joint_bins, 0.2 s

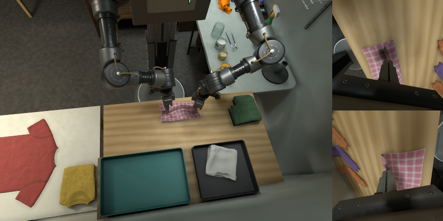R joints 66 6 -112 98 -67 -52 90, 443 -48 885, 41 3 -91, -91 0 -41, 2. L joints 72 19 -113 97 -58 -25 46, 452 123 888, 10 -7 -99, 87 -47 12, 2. Torso joints 914. Base. Camera 827 -165 1831, -37 11 -92, 16 99 5

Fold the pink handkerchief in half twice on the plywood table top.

133 130 134 120 131 146 115 0 134 133 128 121 136 139 97 11 128 128 128 128
